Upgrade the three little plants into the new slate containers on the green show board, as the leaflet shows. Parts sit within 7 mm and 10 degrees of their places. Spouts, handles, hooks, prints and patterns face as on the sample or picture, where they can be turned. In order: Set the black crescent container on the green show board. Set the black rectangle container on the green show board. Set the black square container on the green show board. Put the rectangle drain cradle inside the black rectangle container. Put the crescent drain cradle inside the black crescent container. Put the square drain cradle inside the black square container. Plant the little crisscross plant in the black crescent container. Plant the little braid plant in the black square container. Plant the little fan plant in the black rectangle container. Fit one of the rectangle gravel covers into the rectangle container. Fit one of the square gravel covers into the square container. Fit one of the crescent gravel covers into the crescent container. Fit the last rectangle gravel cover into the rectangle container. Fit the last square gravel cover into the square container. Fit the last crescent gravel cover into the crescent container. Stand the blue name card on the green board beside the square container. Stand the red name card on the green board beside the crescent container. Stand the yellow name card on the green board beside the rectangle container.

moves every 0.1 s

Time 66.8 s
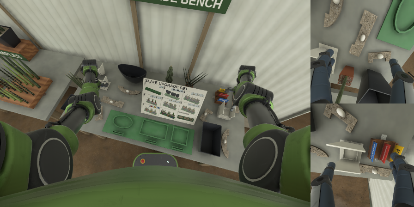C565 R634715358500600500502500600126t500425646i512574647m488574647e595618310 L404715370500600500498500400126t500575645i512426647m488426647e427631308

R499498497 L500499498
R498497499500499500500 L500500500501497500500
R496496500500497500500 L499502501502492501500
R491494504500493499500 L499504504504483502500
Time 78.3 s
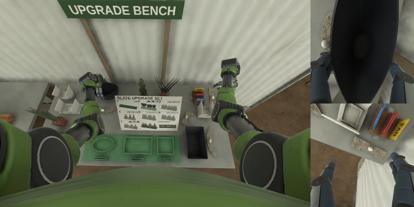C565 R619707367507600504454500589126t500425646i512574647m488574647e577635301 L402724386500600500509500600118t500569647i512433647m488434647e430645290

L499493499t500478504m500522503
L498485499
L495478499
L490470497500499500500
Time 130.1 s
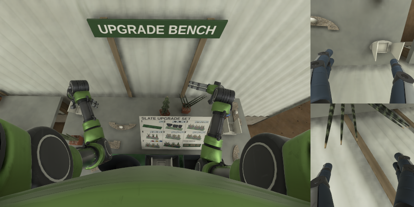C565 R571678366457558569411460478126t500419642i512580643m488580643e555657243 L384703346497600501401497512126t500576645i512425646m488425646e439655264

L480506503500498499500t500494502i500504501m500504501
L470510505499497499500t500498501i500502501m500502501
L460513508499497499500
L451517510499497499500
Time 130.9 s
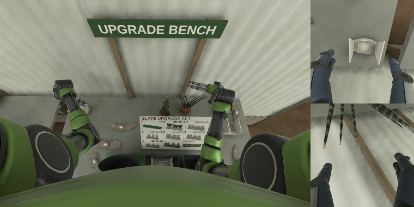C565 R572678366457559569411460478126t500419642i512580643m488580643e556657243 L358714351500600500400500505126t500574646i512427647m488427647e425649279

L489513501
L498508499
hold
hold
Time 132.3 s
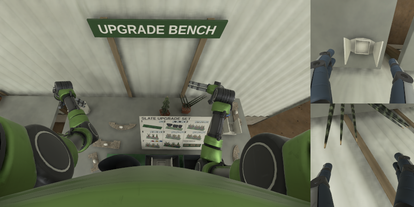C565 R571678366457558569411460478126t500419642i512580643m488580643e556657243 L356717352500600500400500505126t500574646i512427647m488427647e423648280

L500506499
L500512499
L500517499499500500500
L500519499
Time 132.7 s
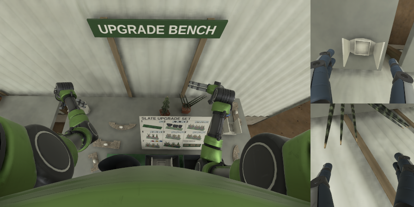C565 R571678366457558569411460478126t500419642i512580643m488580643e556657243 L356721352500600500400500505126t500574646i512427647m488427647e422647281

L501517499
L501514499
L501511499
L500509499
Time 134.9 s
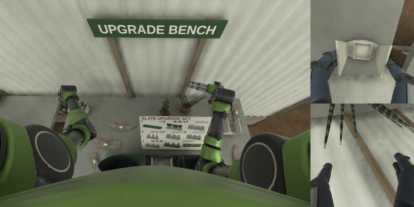C565 R571678366457558569411460478126t500419642i512580643m488580643e556657243 L356728352500600499400500505106t500562646i512440647m488439647e421646283

Li500507501m500507501
Li500508501m500508501
L500496499t500491501
L500491499
L501484499
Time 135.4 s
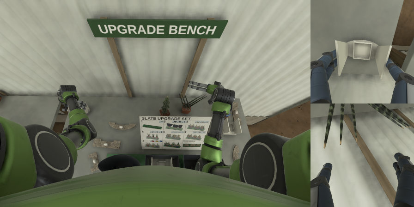C565 R572678366457559569411460478126t500419642i512580643m488580643e556657243 L356727352500600499400500505104t500560646i512440647m488440647e421646283

L503476497
L508464495
L512454493
L517445490501501499500
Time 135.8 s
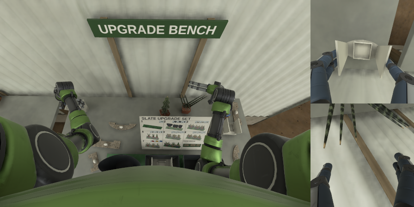C565 R572678366457558569411460478126t500419642i512580643m488580643e556657243 L359715350500600500400500505104t500560646i512440647m488440647e424648279

L520439487501502499500
L522436485502502499500
L523437484502502499500
L520444485502502498500
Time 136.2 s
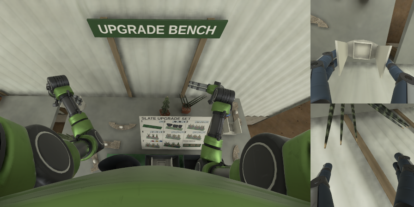C565 R571678366457558569411460478126t500419642i512580643m488580643e556657243 L366694346501600502400500507104t500560646i512440647m488440647e429652273

L517454488502502498500
L512467491
L508478494501501499500
L505488496
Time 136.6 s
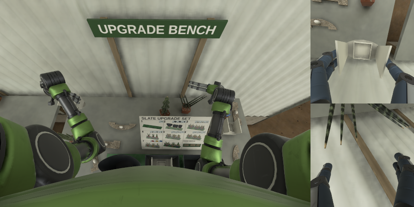C565 R571678366457558569411460478126t500419642i512580643m488580643e556657243 L369683343502600504400502509104t500560646i512440647m488440647e431653270

hold
hold
hold
hold
B497496500
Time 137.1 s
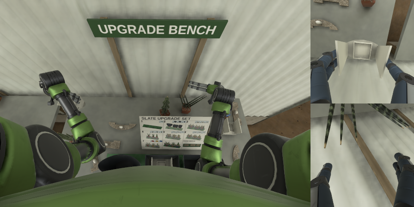C565 R571678366457558569411460478126t500419642i512580643m488580643e556657243 L370683343503600504400502509104t500560646i512440647m488440647e431653270

B491490500
B485482500
B479475500
B473468501
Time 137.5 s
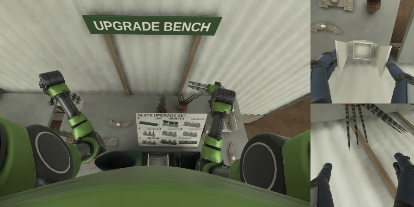C565 R573678365457559569411460478126t500419642i512580643m488580643e555657243 L371683342503600504400503509104t500560646i512440647m488440647e431653270

B468462501
B464457500
B461453500
B458450501
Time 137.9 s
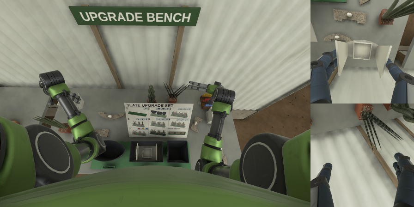C565 R572678366457558569411460478126t500419642i512580643m488580643e553657245 L370683343503600504400502509104t500560646i512440647m488440647e429653272

B456448501
B455447500
B455446500
B456447501
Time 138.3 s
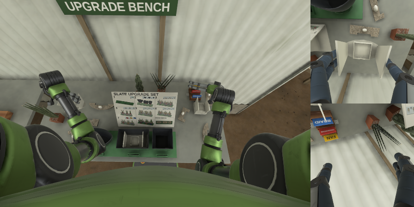C565 R571678366457558569411460478126t500419642i512580643m488580643e553657245 L370683343503600504400502509104t500560646i512440647m488440647e428653273

B458450501
B461453500
B464457500
B468462501
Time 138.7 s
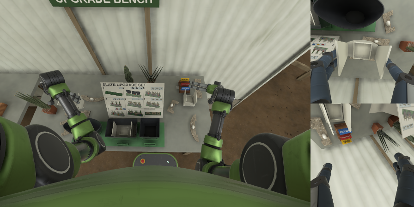C565 R571678367457558569411460478126t500419642i512580643m488580643e555657244 L370682343502600504400502509104t500560646i512440647m488440647e430653271

B473468501
B478474500
B484481500
B490488500
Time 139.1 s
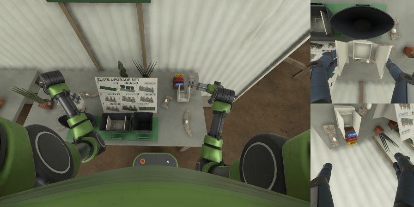C565 R571678367457558569411460478126t500419642i512580643m488580643e554657245 L369682344502600504400502509104t500560646i512440647m488440647e429653272

hold
hold
hold
hold
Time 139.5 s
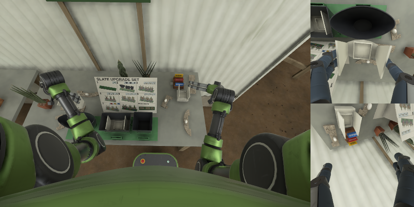C565 R572678366457559569411460478126t500419642i512580643m488580643e556657243 L370683343503600504400502509104t500560646i512440647m488440647e432653270

hold
hold
hold
hold
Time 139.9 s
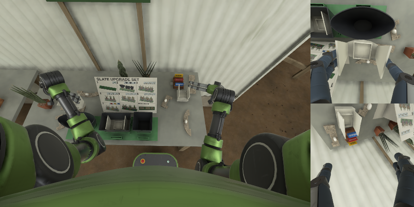C565 R571678366457558569411460478126t500419642i512580643m488580643e555657243 L370682343503600504400502509104t500560646i512440647m488440647e431653270

hold
hold
hold
hold
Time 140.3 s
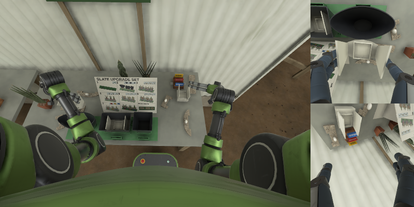C565 R572678366457559569411460478126t500419642i512580643m488580643e556657243 L370683343503600504400502509104t500560646i512440647m488440647e431653270

R501500498500501501500t500502501i500498501
R501501500499504503500t500511503i500490503m500491503 L501500495
R500504502497509507500t500513503i500487503m500488503 L501501492499499500500
R498507505494517512500m500490503 L501504484499499501500
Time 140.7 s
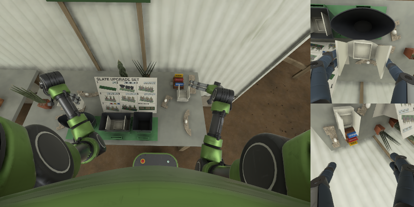C565 R571679367458558570412457482126t500428645i512572646m488573645e556657243 L370683342503600504400502509104t500560646i512440647m488440647e431653270

R496510506492525517500t500512500i500489501m500490501 L502507477498498501500
R495512508490530520500t500505500i500494501 L503513465498497502500
R495512508490533521500t500505500i500494500m500494500 L503520456497496502500
R495512508489534521500t500501500i500499500m500498500 L502534455498495501500
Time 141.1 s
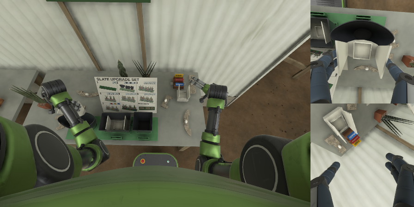C565 R570683370471558576425436519108t500437645i512562647m488563646e557657247 L370688330500600501400500505104t500560646i512440647m488440647e436655262

R495513508489535521500t500506501i500496501m500496501 L502545462498496501500
R495513509489535520500t500502500i500498500m500497500 L501550476
R494513509489535519500t500505501i500495501m500495501 L501547488
R493512509489535519500t500499500i500499500m500499500 L501536496
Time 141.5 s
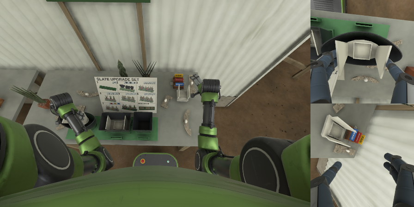C565 R568688373489562577457427553100t500442646i512559647m488559647e557656254 L371705322500600499400500502104t500560646i512440647m488440647e441656255

R493511509489535518500 L501523499
R493511508489535518500 L501511499
R493511507489535518500
R493511507489536518500
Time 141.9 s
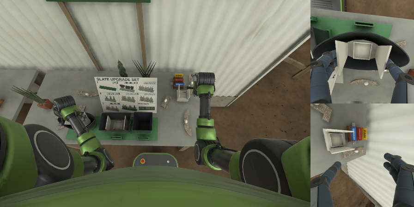C565 R566692376505571570499430571102t500440646i512559647m488559647e558655263 L371709322500600499400500502104t500560646i512440647m488440647e441656253

R494510507488536517500 L500499499
R493510508488536517500
R493509508487536516500
R493510508487536516500
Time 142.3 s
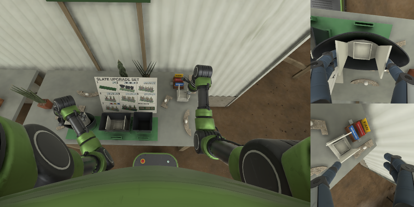C565 R564696379517582554543445571102t500440646i512559647m488559647e558652274 L371709322500600500400500502104t500560646i512440647m488440647e441656253

R494509507487536516500
R494509506487536516500
R494509506487536516500
R494509506487535516500
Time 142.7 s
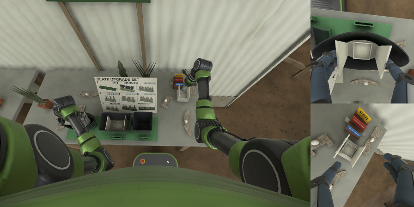C565 R562699381519592535574463555102t500440646i512559647m488559647e559648284 L371709322500600500400500502104t500560646i512440647m488440647e441656253

R494510506487535516500
R494511506487536516500
R494513505486536516500
R494517504487535516500
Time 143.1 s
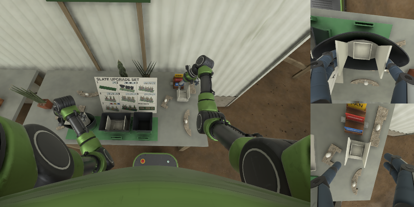C565 R559704383510599510598488518102t500440646i512559647m488559647e561643293 L371709322500600500400500502104t500560646i512440647m488440647e441656253

R495520503488533515500
R497520502492523510500
R499517500496512505500
R500510499
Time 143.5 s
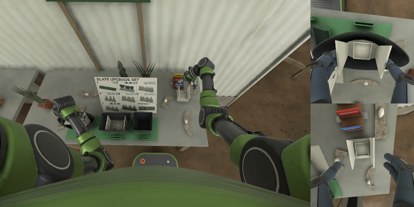C565 R557711383500600500600500493102t500440646i512559647m488559647e563640297 L371709322500600500400500502104t500560646i512440647m488440647e441656253

R500505498
hold
R501500499500500500500
hold
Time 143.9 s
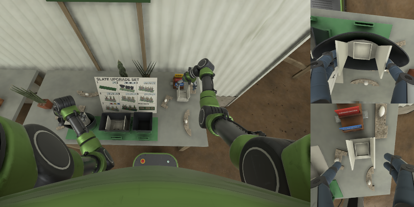C565 R558712383500600500600500493102t500440646i512559647m488559647e564640298 L371709322500600500400500502104t500560646i512440647m488440647e441656253

R501499499
R500501499 L500500499
R500504499 L500502499
R500509499 L500506499
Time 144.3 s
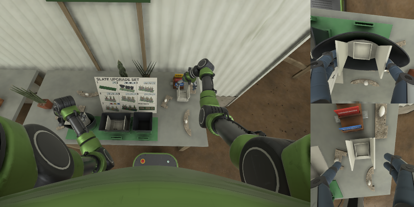C565 R558713383500600500600500493102t500440646i512559647m488559647e564640298 L371710322500600500400500502104t500560646i512440647m488440647e441656253

R501515500 L500510499
R501518500501500501500 L501514499500499499500
R501518500 L501518499
R500516499 L500521499
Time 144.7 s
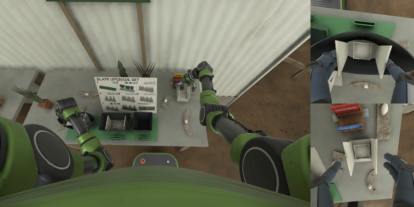C565 R558719384499600500600501493102t500440646i512559647m488559647e564639300 L371715322501600499400501501104t500560646i512440647m488440647e441656253

R500514499 L500522499
R500511499 L500520499
R500507499 L501517499
R501504499 L501514499501500501500
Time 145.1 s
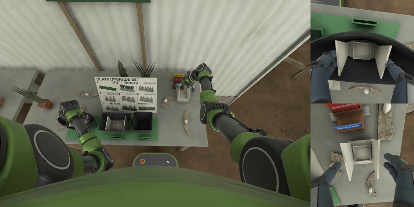C565 R558723384499600500600501493102t500440646i512559647m488559647e564637302 L371722322501600499400501501104t500560646i512440647m488440647e441656254

L500511499
L500508499
L500506499
hold
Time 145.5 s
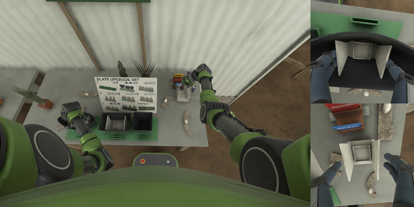C565 R558723384499600500600501493102t500440646i512559647m488559647e564637302 L371725322500600500400500501104t500560646i512440647m488440647e441656254

L500501499
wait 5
R501499498
hold
hold
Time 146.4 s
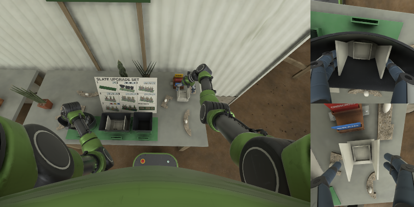C565 R558723384499600500600501493102t500440646i512559647m488559647e564637302 L371725322500600500400500501104t500560646i512440647m488440647e441656254

hold
Rt500503500i500497500m500497500 Lt500493501i500506501m500506501
Rt500504500m500496500 Lt500498500i500502500m500502500
Ri500496500m500496500 Lt500501500i500499500m500499500
Rt500504500i500496500m500496500 Lt500502500i500498500m500498500
Rt500504500i500496500m500496500 Lt500503500i500497500m500497500
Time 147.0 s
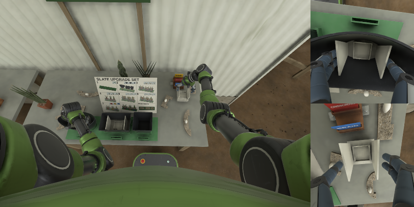C565 R558723384499600500600501493093t500445646i512554647m488554647e564637302 L371725322500600500400500501108t500563645i512438647m488438647e441656254

Ri500496500m500496500 Lt500504500i500496500m500496500
Rt500504500i500496500m500496500 Lt500505500i500495500m500496500
Rt500504500i500496500m500495500 L501500499m500497500
Rt500504500i500496500m500495500 Lm500498500
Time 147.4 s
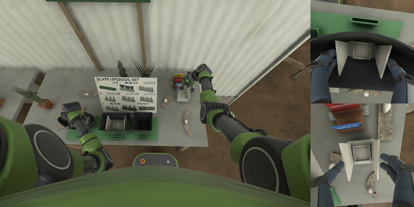C565 R558723384499600500600501493084t500449646i512550647m488549647e564637302 L371725322500600500400500501118t500568645i512432646m488433647e441656254

Rt500504500i500496500m500495500 Lt500501500
Rt500504500i500496500m500495500
Rt500499500i500496500m500501500
Rt500501500i500499500m500499500
Rt500505500i500498500m500496500
Rt500509500i500495500m500493500
Rt500510500i500494500m500493500 L500499499
Ri500493500m500492500
R501496499 L500496499
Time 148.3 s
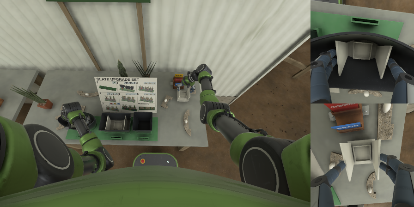C565 R558723384499600500600501493078t500452646i512547647m488547647e564637302 L371725322500600500400500501119t500569645i512432646m488432647e441656254

R501491499i500492500 L500492499
R498483497499499500500 L500484499
R493475493 L500476499
R481467484498499500500 L500465501
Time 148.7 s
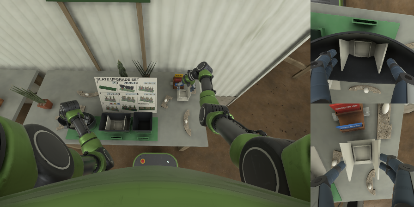C565 R557718383499600500600501494078t500452646i512547647m488547647e564639299 L371721322500600500400500501119t500569645i512432646m488432647e441656253

R471461474498499500500 L499457503499501500500
R461456466497498499500 L500455507
R456455461 L501458510
R453456458498498499500 L502468509
